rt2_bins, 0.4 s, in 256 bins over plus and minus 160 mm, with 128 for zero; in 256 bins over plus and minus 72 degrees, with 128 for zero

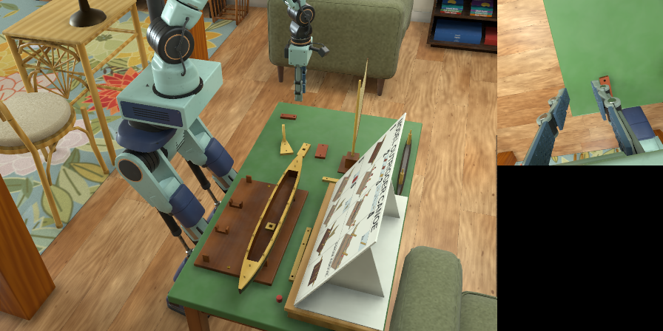R 318 306 79, 0 0 -100, 8 -100 0, 42. Base. Camera 720 -1133 1001, -30 71 -64, 94 35 -6

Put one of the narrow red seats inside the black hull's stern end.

0 111 92 124 128 128 129 177 128 128 128
